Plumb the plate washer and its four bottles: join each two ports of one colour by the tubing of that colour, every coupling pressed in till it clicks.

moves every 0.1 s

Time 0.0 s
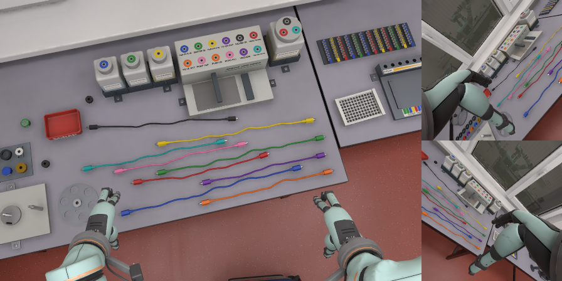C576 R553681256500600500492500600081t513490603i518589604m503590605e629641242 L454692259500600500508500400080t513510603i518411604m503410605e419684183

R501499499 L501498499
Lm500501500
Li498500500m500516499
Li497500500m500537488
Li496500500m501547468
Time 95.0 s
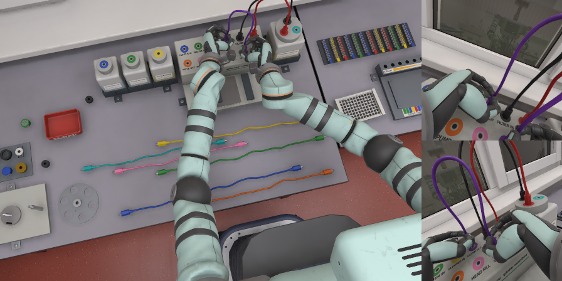C576 R523739381426544552558503581000t516532590i516547591m506538553e603717298 L514739390568544559567497426000t514469590i517454592m506462553e490717273

R500508499t500506498i501494497 L498504500t501494498i500506497
R500507500t500507497i501493496 L499506500t501493497i501507496
Rt500508497i502492496m500500499 L500507500t501492496i502508495
Rt500509496i502491495 L500507500t500491496i501509495m500500499
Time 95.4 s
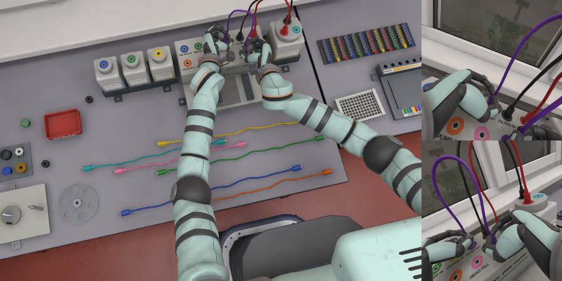C576 R523740381426544552558502581000t517533589i517547591m506538553e602717298 L513740390568543560567497426000t517469590i520455592m506462553e490716274

Lt500490495
hold
hold
hold
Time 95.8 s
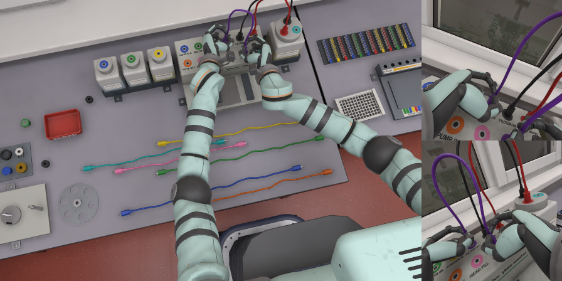C576 R523741381426544551558503581000t518533589i521547591m506538552e602717298 L513741390568544560567497426000t517469590i522456592m506462552e490716274

L500506500
L500510500
L499512500
L499514500
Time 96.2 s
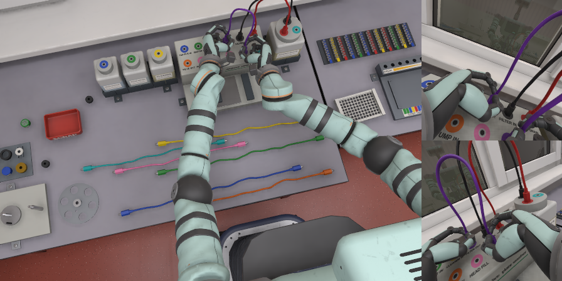C576 R523740381426544552558503581000t518533589i521547591m506538552e602717298 L514742390568543560567498426000t520469590i522455592m506462552e491716275

R500506501
R500510502 L498510500
R499513502 L498504499
R499515502 L498498499
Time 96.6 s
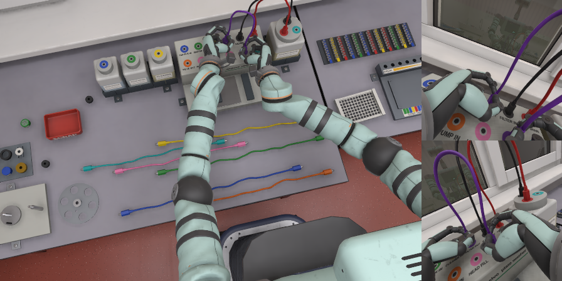C576 R523742380426543552558502581000t519533589i521547591m506538552e601717298 L514742390567544560567498426000t519469590i522455592m506462552e491715275

L499498501
R501508501 L499499501
R502502501
R502496501
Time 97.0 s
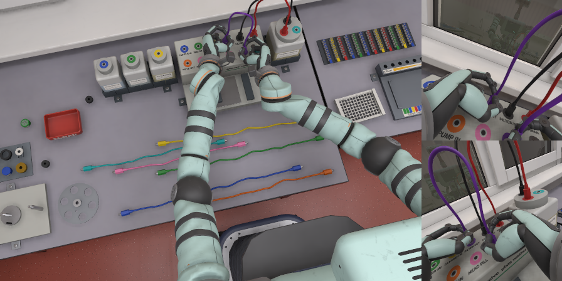C576 R523742381426544551558503581000t518533589i521547591m506538552e601717297 L513741390568544559567497426000t518470591i522456592m506462552e490716274

R501495500
hold
R501497500
hold
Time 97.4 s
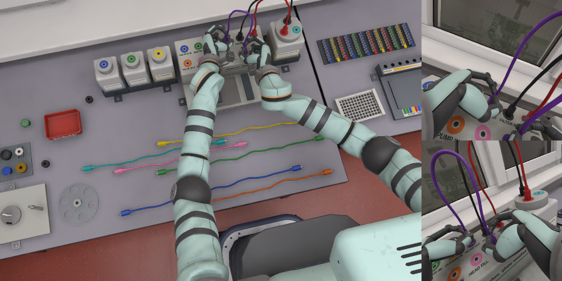C576 R523742381426544551558503581000t517533589i521546592m506538552e602718297 L513741390568544559567497426000t518470591i522456592m506462552e490717274

hold
L500504499
L499508499
L499512498
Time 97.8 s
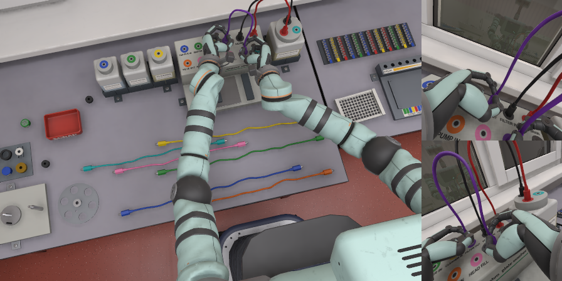C576 R523742381426544551558503581000t516533590i521546592m506538552e602718297 L513742390568543560567497426000t520470590i522456592m506462552e490716274

L499514499
L499514499
L500509499
L500502499
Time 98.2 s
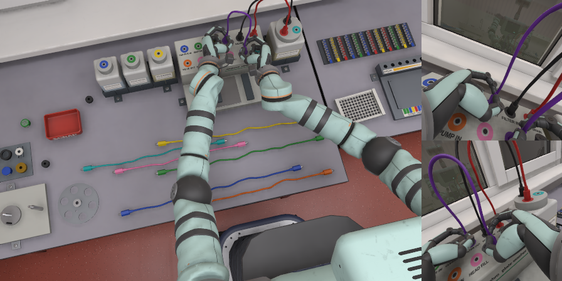C576 R523742381426544551558503581000t516533590i521546592m506538552e602717297 L513743390568543560567498426000t520469590i522455592m506462552e490716274

L500495499
L500494499
hold
hold
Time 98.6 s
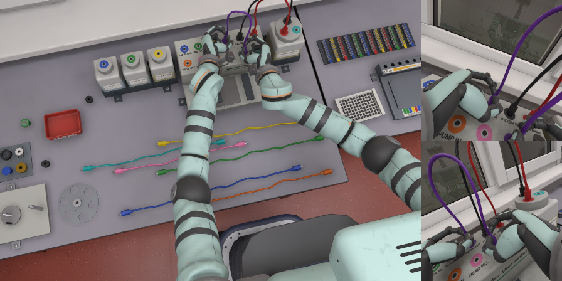C576 R523742381426544551558503581000t516533589i521546592m506538552e602718297 L513742390567544559567497426000t517470591i522456592m506462552e490717273

hold
Rt500507497i497493496m500500501 Lt499490495i496506496m500500501
R501498499t499502499i495498498m500499504 Lt498495497i495500498m500501504
Rt499496500i495504499m500498507 L500497498t498501499i495494499m499500506
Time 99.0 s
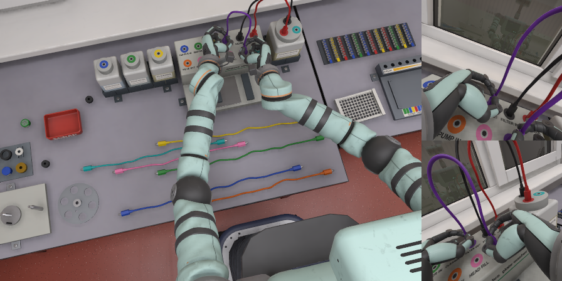C576 R523741381426544551558503581000t515532590i517547592m506537555e602718297 L513742390567544559567497426000t516470591i518454592m506463555e490717273

Rt499495501i497505500m500500505 Lt498503500i496493500m499501509
Rt500495501i499505500m500500505 Lt498504500i497493500
Rm500500502 Lt499503500i498496500m500501504
Rm500500503 Li499499500
hold
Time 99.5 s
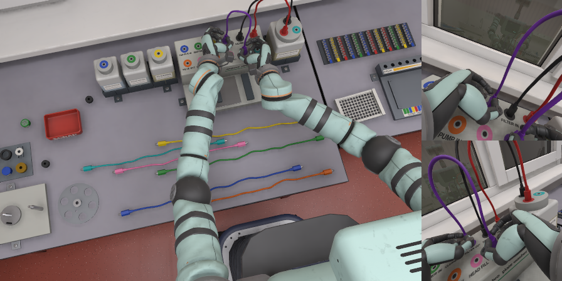C576 R523741381426544551558503581005t515526591i515553592m506536561e602718297 L513742390567544559567497426005t515473590i515447591m505464562e490717273

R501498498 L501498498
R501497498t500501500 L500497498
R504496497i500499500e505499502 L497496496
R509494493e512502501 L493494492
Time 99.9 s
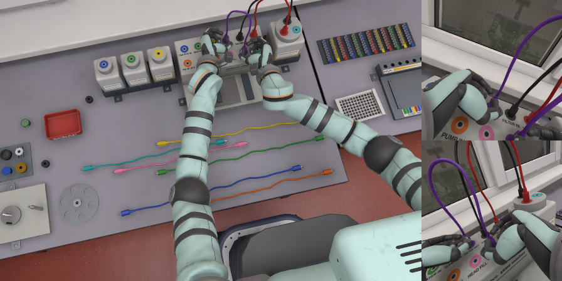C576 R524741380426544551558503581005t515527591i515552592m506537562e603718297 L512741389567544559567497426005t514474590i515448592m505464562e489718273

R514491486 L489490485
R520487479e522517486 L485486477
R522485472e522521478 L486486467e480517473
R519486465e516523471 L493487457
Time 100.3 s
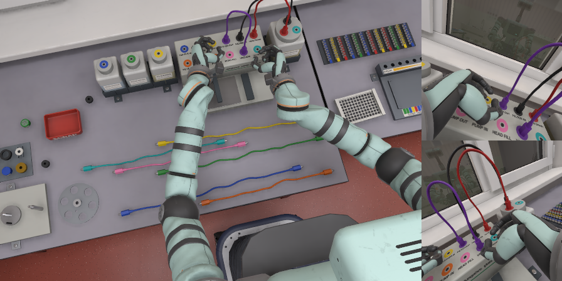C576 R533736370426544551558503581004t515527591i515552592m506537562e613725292 L506736378567544560567497426005t514474590i515448592m505464562e483724263

R514489467e509521471 L501490451
R509493476e505514480 L507493448
R504496486 L510495455
R501498494 L508497468
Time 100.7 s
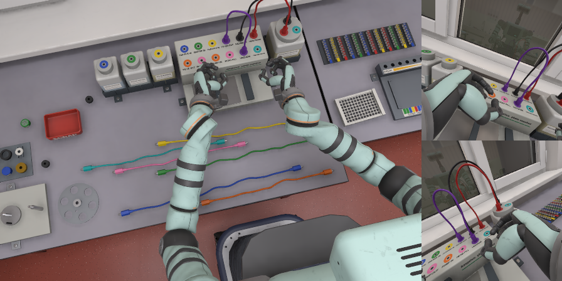C576 R537733361426544552558503581004t515527591i515552592m506537562e616731282 L508733357567544560568497426005t514474590i515448592m505464562e482734245

L505498482
hold
hold
L501498499
hold
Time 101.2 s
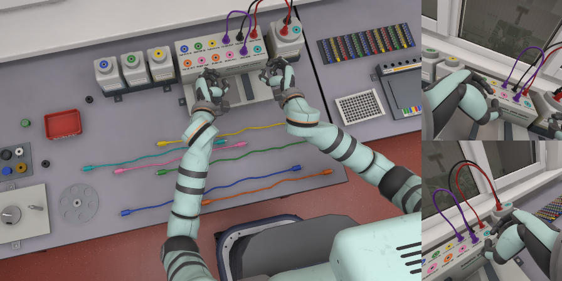C576 R536733362426544552558503581004t515527591i515552592m506537562e616732282 L509733355567544559567497426005t514474590i515448592m505464562e483736241

B500503500
B500513500
B500526500
B501538500
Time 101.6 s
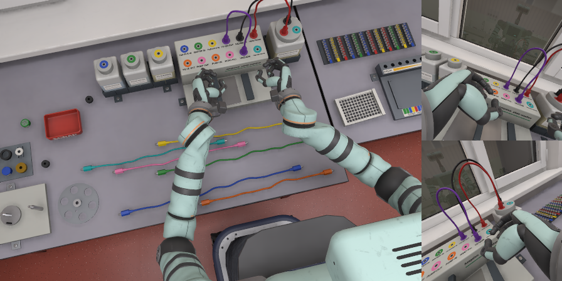C576 R533733361426544551558503581004t515527591i515552592m506537562e611732281 L505733354567544559567497426005t514474590i515448592m505464562e477736240

B501549500
B501557500
B501560500
B501561500
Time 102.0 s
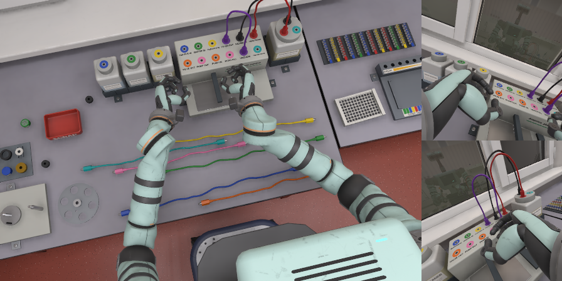C576 R507733356426544552558503581004t515527591i515552592m506537562e587732276 L480733349567544559567497426005t514474590i515448592m505464562e454736235

B500558500
B500552500
B501543500
B501533500
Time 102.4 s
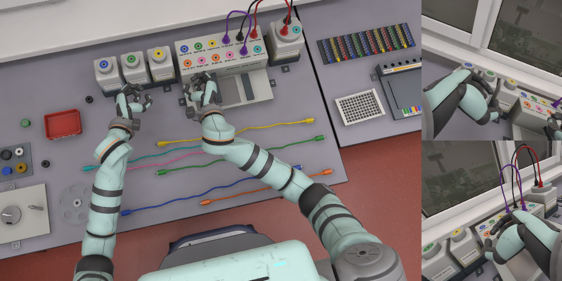C576 R486733351427544552559502581004t515527591i515552592m506537562e565732271 L459733344568544559567497426005t514474590i515448592m505464562e432736231

B500520500
hold
hold
hold
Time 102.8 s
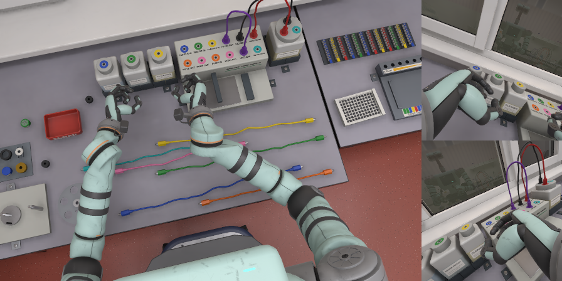C576 R480733350426544552559503581004t515527591i515552592m506537562e560732270 L453733343567544559567497426005t514474590i515448592m505464562e427736230

hold
hold
hold
hold
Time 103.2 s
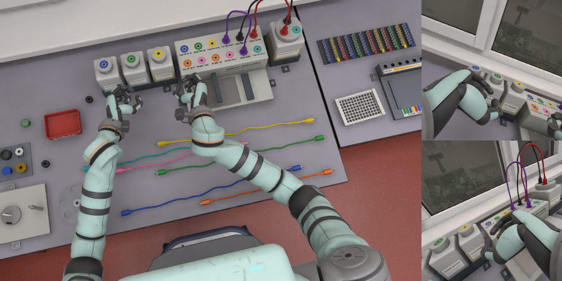C576 R480733350426544552559503581004t515527591i515552592m506537562e560732270 L453733343567544559567497426005t514474590i515448592m505464562e427736229

hold
R508501495499498496500 L501500493498501504500
R516503489498496491500 L500503485496502508500
R525504482497494485500 L499505475493503513500
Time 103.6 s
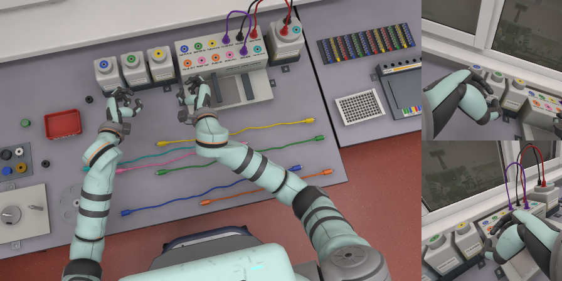C576 R482734348428548550557501582004t515527591i515552592m506537562e563732270 L453734341566548558566498425005t514474590i515448592m505464562e426736228

R533505477495492480500e533498498 L498506468491504518500
R536505475494490476500 L498505465489505522500
R536504475494489474500 L499504465488506524500
R536502476494489473500 L499503466487506524500
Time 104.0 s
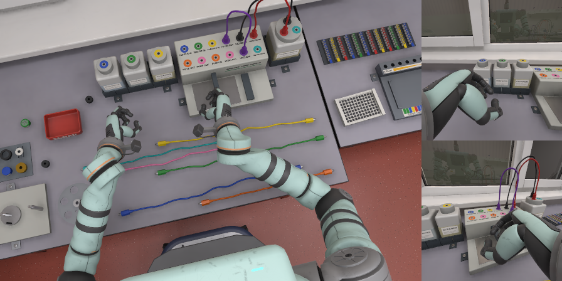C576 R499738337444575535542489590004t515527591i515552592m506537562e577731268 L452738325549575543560506420005t514474590i515448592m505464562e422737222

R535502477493488473500e525491502 L498503467487506524500
R534503477493488473500e523491503 L498503467487506524500
R534504477493489473500e519493500 L499504467487505524500
R535506476493489473500e517494498 L499506466487505524500
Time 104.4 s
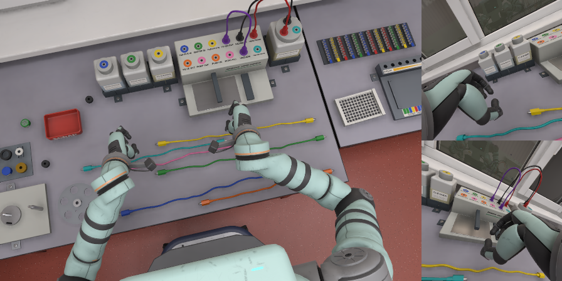C576 R515741327474594520520485597004t515527591i515552592m506537562e587728268 L450741310521595524551510414005t514474590i515448592m505464562e422737221

R535508476494489473500e517494496 L499508466487506524500e506503495
R536511475494489473500e518495494 L498511465487506524500e506503492
R537513474493489473500e519494492 L498514464487505524500e507504488
R537515474493489472500e519494490 L499516463487505524500
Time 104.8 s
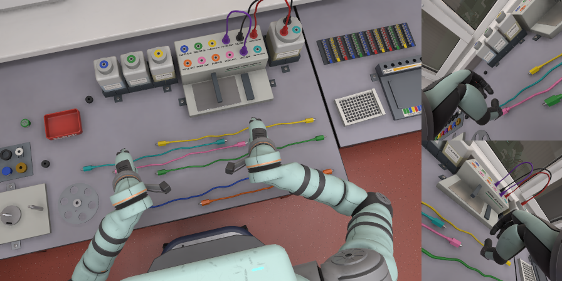C576 R530745317506599512501488599004t515527591i515552592m506537562e597725265 L448745296492599507541510409005t514474590i515448592m505464562e424739217

R537518474494490473500e518494489 L499517463487505524500
R536519475494490474500e519493489 L498519465488505523500
R535519476494491476500e519492489 L498520466488505521500
R532518478495492480500e518491490 L498519468490504517500
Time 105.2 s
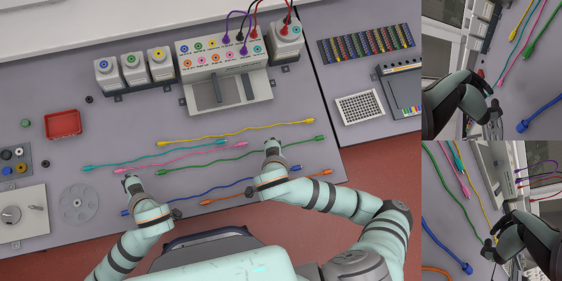C576 R548753306543590508482500598004t515527591i515552592m506537562e606722260 L447753280458590491531506405005t514474590i515448592m505464562e426740209

R528517480496494484500e517491491 L498518472492503514500
R520513485497496489500 L499513480495502510500
R512508491498498493500 L499508487497501505500
R506503495499499497500 L499504493498500502500
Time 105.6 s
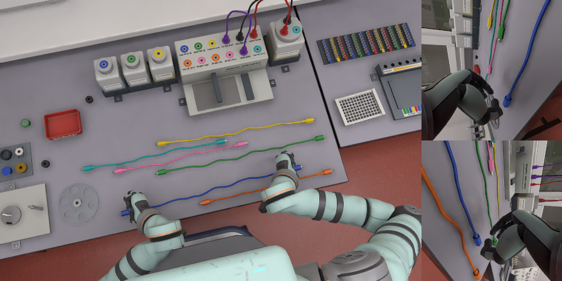C576 R560760299561579508475510596004t515527591i515552592m506537562e611718257 L446760269441579485526501403005t514474590i515448592m505464562e425740203

R502500498
hold
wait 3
R499498499
L499499499
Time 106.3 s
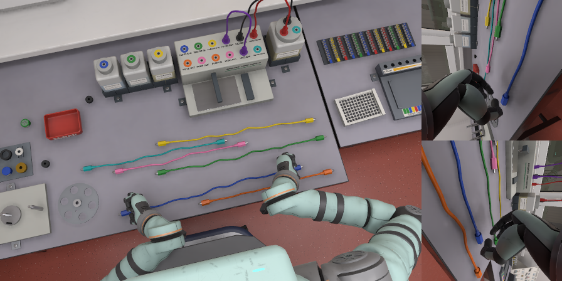C576 R560761299561579508475510596004t515527591i515552592m506537562e612718257 L446761269440579484526500404005t514474590i515448592m505464562e425740203

R499499499
hold
hold
R499504499503500501500 L499504500500501500500
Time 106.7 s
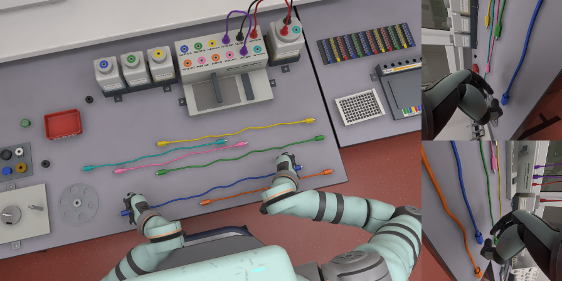C576 R560761299561579508475510596004t515527591i515552592m506537562e611718257 L445761269440579484526500403005t514474590i515448592m505464562e425740203

R499510499506500501500 L499510500
R499514499507500501500 L499514500
R499514499506500501500 L499515500501501500500
R499511499504500501500 L499512499
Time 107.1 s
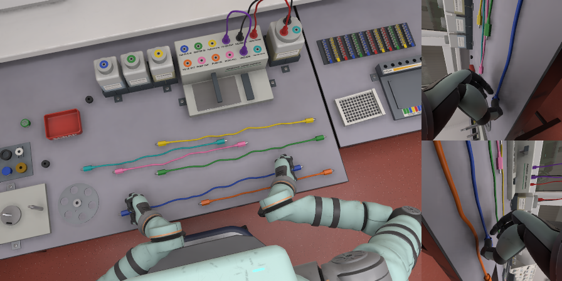C576 R560768299560578515475501597004t515527591i515552592m506537562e611719256 L445768269440578485525501403005t514474590i515448592m505464562e422739203

R500507499 L500507499
R500502499 L500502499500500499500
hold
Rt500499500 Lt501500500
hold
Rt500501500i500498500 Lt500497500i500503500
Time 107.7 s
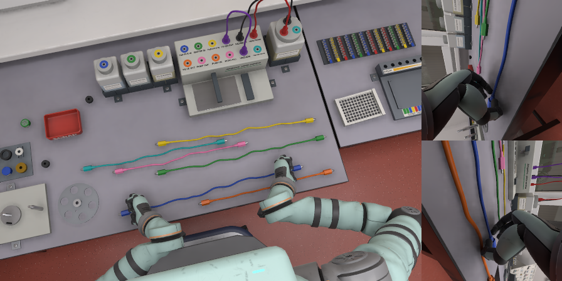C576 R559769299560579516475500597004t514527590i515552591m506537562e611719256 L445769269440579485525501403005t514474590i515448591m505464562e421739203

R500501499t500504500i500495500 L500501500t500495500i500505500
hold
Li501505500
R500500498t500503501i500496501 L500500498t501498500
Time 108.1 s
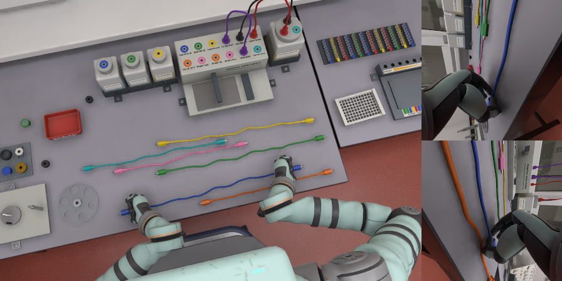C576 R559769299560579516475499597000t514530590i515549591m506537562e611719256 L445769269440579485525501403000t514469590i515450591m505464562e422739204

Ri500496501 Lt500498500i500504500
R501499498t500499500i500499500 L499499498t501501500i500501500
R501498498t501504497i501495497m500500499 L499498498t501496498i501505498m500500498
R501496499t502508495i502491495m500500497 L499496499t501492496i501508496m500500497
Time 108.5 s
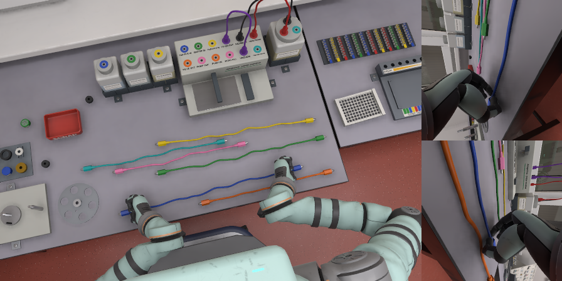C576 R559768299560579516475500597000t514531591i515547592m506537562e611719256 L445769269441579485525501403000t515469590i515452591m505464562e422739203

R499491502e501496505 L500491502e501500504
R497486504t501505498i501495498m500500497 L500486505t501495498i501504498m500500497e503500506
R496481508t500504498i500497498m500500497 L500481509t501497499m500500497e506501508
R495478512 L500479512
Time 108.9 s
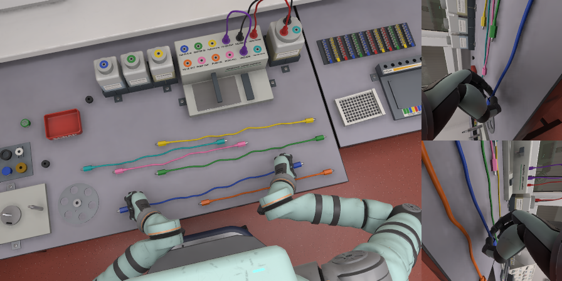C576 R559763301560579516475500597000t515531590i516546591m506537558e611718258 L445763271441579485525500403000t515468590i516453591m505464558e423739205

R495481510m500500497 L500481511m500500497
R496487506 L500487508
R498493503 L499493503
Rm500501498 L499497500m500499498
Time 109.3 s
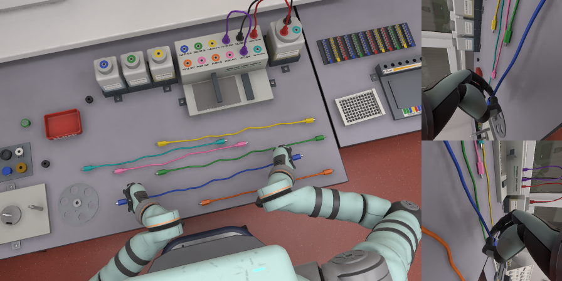C576 R557758304560579516475500597000t514531590i516547591m506537555e609718259 L445758275441579485525500403000t515469590i516453591m505464555e426740208

hold
hold
hold
hold
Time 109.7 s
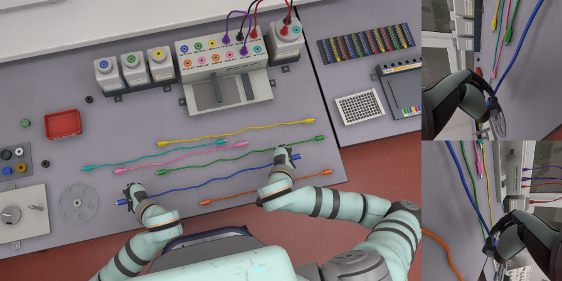C576 R557758305560579516475500597000t514531590i516547591m506538554e610718259 L445758275440579485525500403000t515469590i516453591m505463554e426740208

R496495504500500505500 L497494505502500496500
R493491511501500510500 L493488511506500492500
R488486521502500517500 L487481520510500485500
R484482528502500524500e512475518 L482475528513500480500e467487512
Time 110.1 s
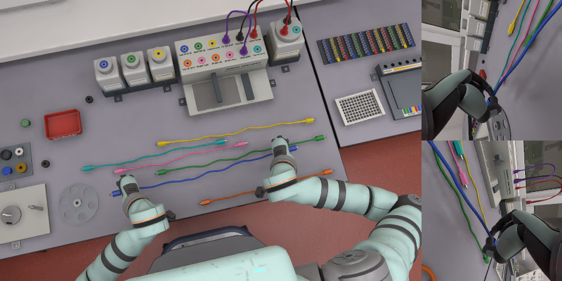C576 R552754311543589517475494597000t514531590i516547591m506538554e611715263 L441752283455589494525507404000t515469590i516453591m505463554e421738210

R482479532503501528500i501495498e513473516 L480471532516499477500e463483512
R481478534504502529500t501505498 L480470533518498476500e464482508
R481478534505503530500t501506497i501494497m500500499 L481470533519497476500t500496498e468482505
R480479533505504530500t501507496i501493496 L482469533519495477500t501495498i501505498e474484503
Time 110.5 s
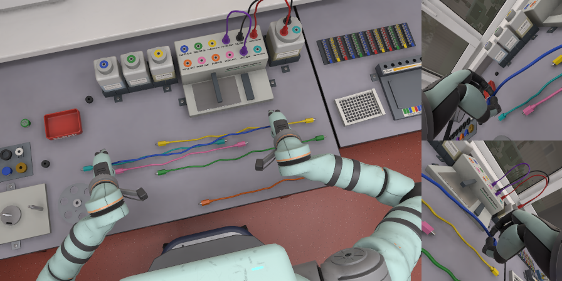C576 R544747325508598520483481597000t515531590i516546591m506538553e615706268 L435742296484598515533520408000t515469590i516453591m505463554e406731214

R478479532505506530500t501508496i501492496 L484470533518494477500t501494497i501506497m500500499
R476479532505508530500t501509495i501492495 L487471533518492477500t501493496i501507496
R472480531505509529500 L490472533518490478500t501492496i501508496
R468482530505510528500 L494474534517489478500t501491495i501508495
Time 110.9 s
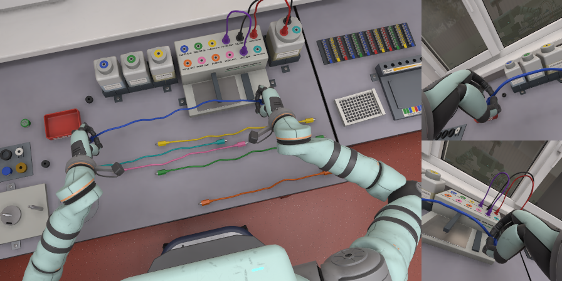C576 R530737341464589529507472596000t514532590i516546591m506538553e611710270 L429727314516588544554529421000t515468590i516454591m505463553e402728216

R467484530504512528500e467526507 L497478534516488477500e516507514
R466488529502513527500 L498483533515487477500e521508516
R464493528501513527500 L499490533514486477500e527511516
R464497528501515527500 L499496534513484478500e533512518
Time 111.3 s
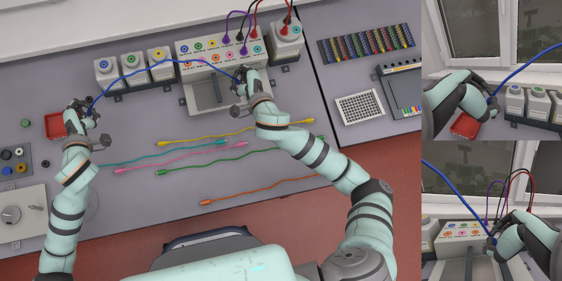C576 R513732354438568539536480591000t514532590i516546591m506538553e594721273 L428720330533567567578521441000t515468590i516454591m505463553e411732224

R462498530500516525500 L501500535511483478500e538510522
R460499531499517523500 L502501537510482479500e541505527
R459501532498517519500 L501503539507482482500e533498532
R459503533498516515500 L500505540505484486500e516488535
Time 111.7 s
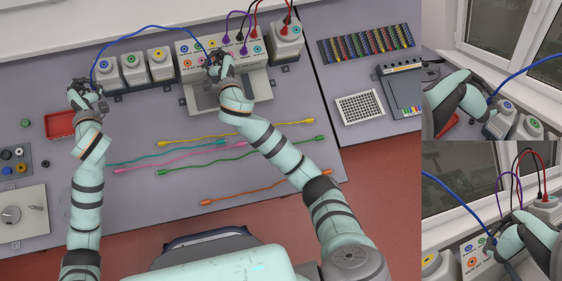C576 R496732369431548554560498580000t514532590i516546591m506538553e568728276 L428720348530547583593502464000t515468590i516454591m505463553e426734235

R463506531499512510500 L501506539503488491500e504483534
R468507527499507505500 L502507535501493496500e504483531
R476506521 L505507528500497499500e507487525
R482504515 L508505522e507489520
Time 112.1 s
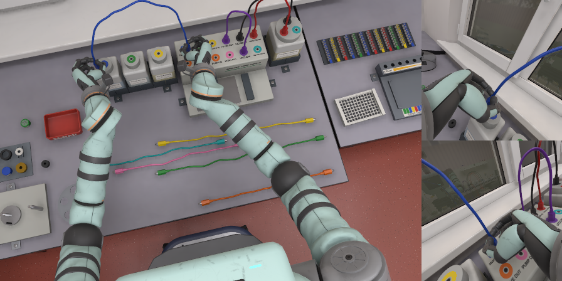C576 R483735381432544559567504574000t514532590i516546591m506538553e548721283 L428723363526543586596496473000t515468590i516454591m505463553e428727248

R489502509 L508504514e502490514
R494501504 L505502507e498492509
Rt501508497i501493497 Lt501493496i501507496
R499499499t501505498i501496498 Lt501495498i501504498m500499500
